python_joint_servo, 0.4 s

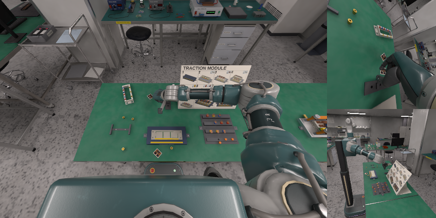R joints 70 31 -103 98 39 -42 27, 529 19 66, 19 -16 -97, 52 85 -4, 9, tips 15 30 124, 15 64 125, 6 43 74, -10 40 66, -22 39 60. Torso joints 785. Base. Head 0 60. Camera 120 -3 689, 50 0 -87, 0 -100 0
arm.servo_j([1.226, 0.544, -1.802, 1.717, 0.672, -0.734, 0.473])
arm.gripper.move(0.009)
arm.move_thumb(0.015, 0.030, 0.124)
arm.move_index(0.015, 0.064, 0.125)
arm.move_middle(0.006, 0.043, 0.074)
arm.move_ring(-0.010, 0.040, 0.066)
arm.move_little(-0.022, 0.039, 0.060)
torso.move(0.785)
base.move(0.000, 0.000, 0.000)
head.move(0.002, 1.050)

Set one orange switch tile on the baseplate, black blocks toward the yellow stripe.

arm.servo_j([1.387, 0.429, -1.994, 1.471, 1.089, -0.439, -0.030])
arm.gripper.move(0.012)
arm.move_thumb(0.014, 0.028, 0.124)
arm.move_index(0.015, 0.066, 0.125)
